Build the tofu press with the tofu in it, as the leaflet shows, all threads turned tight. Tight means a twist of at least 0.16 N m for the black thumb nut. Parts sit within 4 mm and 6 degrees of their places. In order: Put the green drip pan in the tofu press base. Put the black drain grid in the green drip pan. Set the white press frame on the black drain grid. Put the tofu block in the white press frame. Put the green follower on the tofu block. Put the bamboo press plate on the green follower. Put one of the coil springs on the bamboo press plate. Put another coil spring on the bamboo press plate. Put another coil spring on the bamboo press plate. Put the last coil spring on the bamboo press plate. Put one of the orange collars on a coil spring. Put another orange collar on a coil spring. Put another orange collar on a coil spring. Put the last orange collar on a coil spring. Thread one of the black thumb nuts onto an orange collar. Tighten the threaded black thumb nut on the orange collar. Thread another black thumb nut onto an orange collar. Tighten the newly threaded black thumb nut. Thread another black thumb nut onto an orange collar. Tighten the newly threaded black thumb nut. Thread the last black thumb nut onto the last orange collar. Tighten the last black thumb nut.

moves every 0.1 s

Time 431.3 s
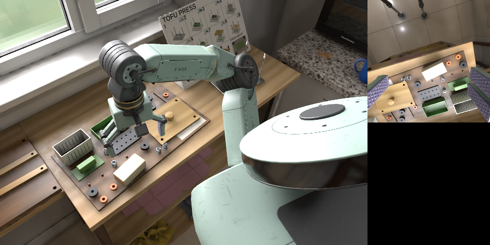C549 R475654366500600500409500458120e540637411

R500500500500500500463
R498503504
R494507509500501500500
R489513518500506500500
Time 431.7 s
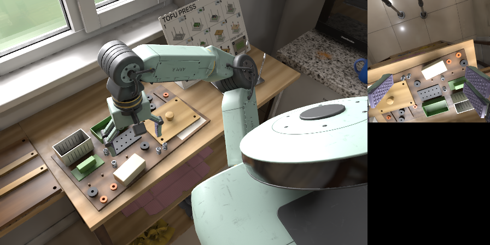C549 R473657369500600500408500460106e539638412

R485518526500512500500
R481522532500517500500
R478526536500521500500
R477528538500524500500
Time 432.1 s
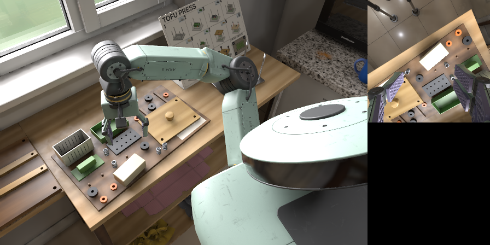C549 R464667383501600499401501487083e540642414

R477527538501524501500
R477527538501524501500
R477527538501524501500
R477527539501524501500
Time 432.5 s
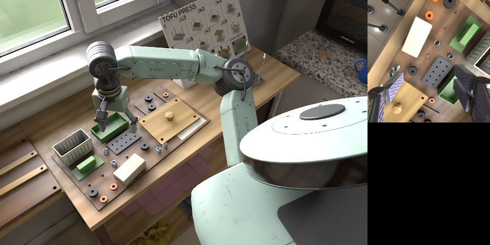C549 R455677398501600499402501519083e539645416

R476527538501524501500
R476528538501525501500
R476528539501525501500
R477527537501522501500
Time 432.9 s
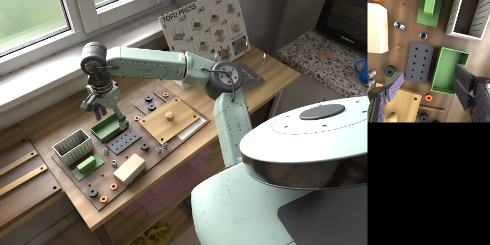C549 R444691417501600500418501557083e532649417

R479526533501519501500
R484524526501514501500
R490522516
R495515507500502501500
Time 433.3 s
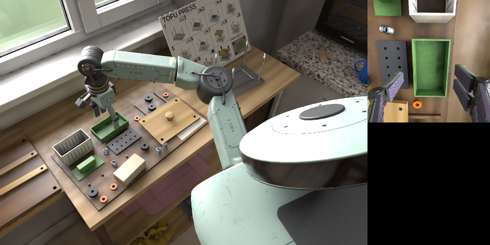C549 R438701426500600500428501569083e526654418

hold
hold
R500499500501500500500
hold
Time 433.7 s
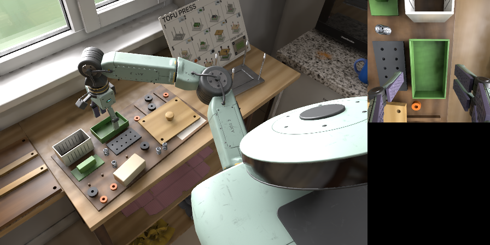C549 R437702426500600500429500570083e526655418

R500503500
R499507500
R499512500
R500515500e502504502
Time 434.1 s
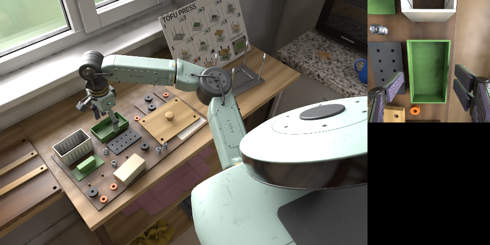C549 R437705426500600500429500570083e526656419

R500514500e502502501
R500511500
R500506500
hold
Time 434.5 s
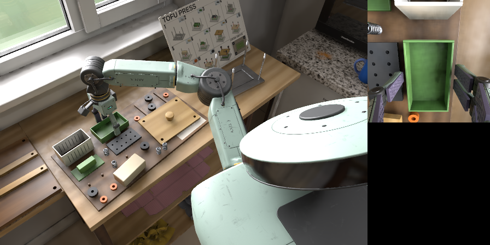C549 R437710426500600500429500570083e527658419

hold
R500500500500500500480
hold
hold
hold
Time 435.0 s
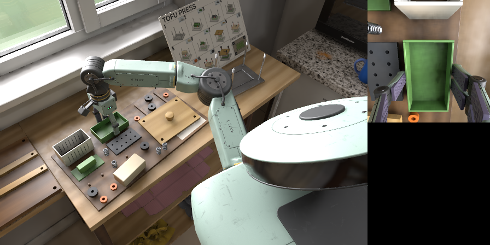C549 R437710426500600500429500570069e527658419

hold
hold
R500500500500500500493
R500500500500500500504
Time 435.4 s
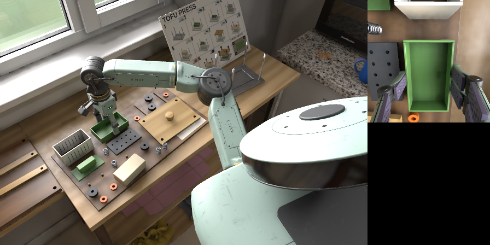C549 R437710426500600500429500570068e527658419

hold
hold
hold
hold
R501492500
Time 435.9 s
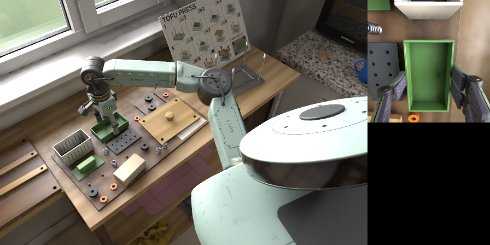C549 R437710426500600500429500570068e527658419

R503482501
R509471504
R517465507
R528465511
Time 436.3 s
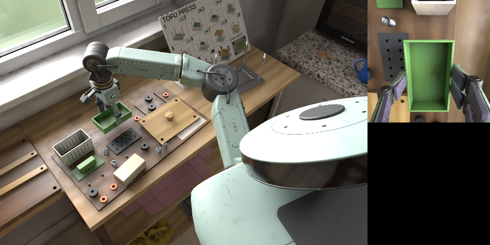C549 R441698428500600500429500570068e530653418

R538469514
R545476517500501499500
R547482518499502499500
R548486519499503499500
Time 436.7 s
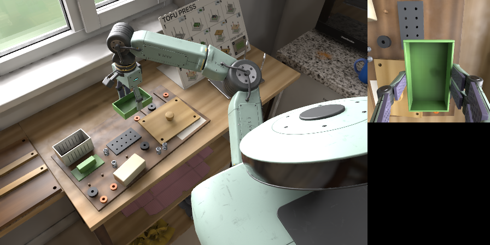C549 R462687436500600500430500571068e546648418

R549487520500503500500
R550487519500502500500
R548488519500502499500
R549488519500503499500
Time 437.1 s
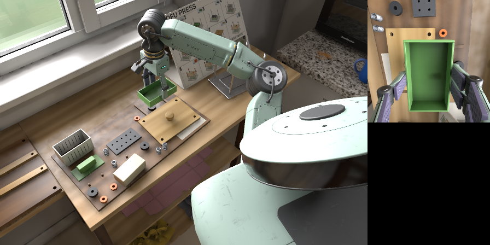C549 R484681445500600500433499574068e563647415

R549488519
R549488519500502499500
R549488520500503499500
R548488520
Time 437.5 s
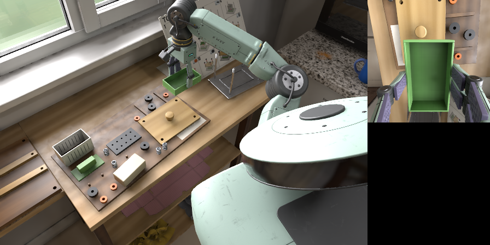C549 R505676454500600500435500576068e576647411

R549488521500502500500
R547488521500503500500
R548488522500503499500
R547488523500502499500
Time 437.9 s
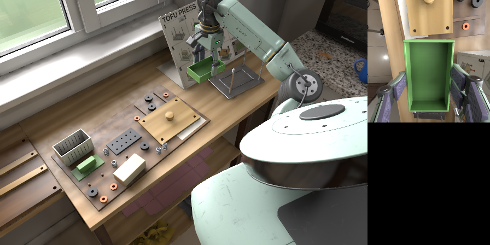C549 R524671462500600500438500578068e585647407

R546488523500502499500
R546488525500503499500
R544488527e498491495
R541488531501502499500e489487499
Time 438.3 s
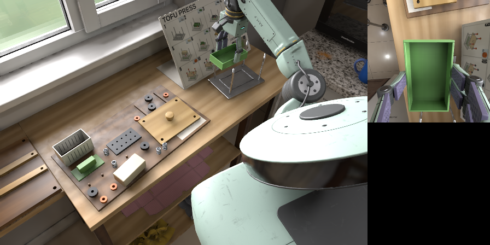C549 R546665475500600499441500581068e586646406

R537490535501502499500e478489505
R530501539501502499500e471498513
R521516539501502499500
R514533530501502499500
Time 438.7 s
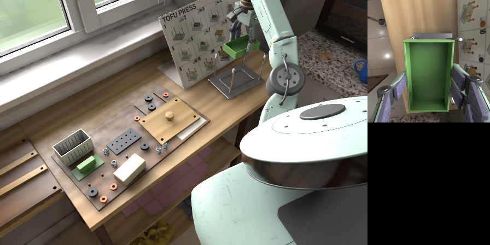C549 R558668491499600499443501582068e575645411

R507546519
R504552509
R501553503
R500552501
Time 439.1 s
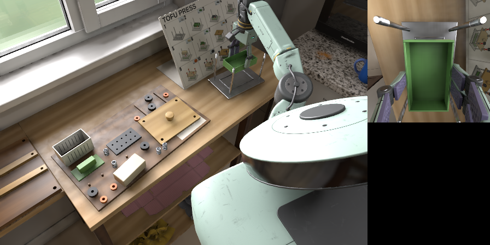C549 R560691495501600500444500583068e583655412

R499546501
R499534500
R500524499
R500513500
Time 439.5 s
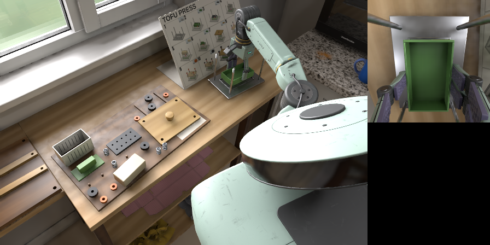C549 R560705495500600500444500583068e590662412

hold
hold
hold
R501503501
R502508502
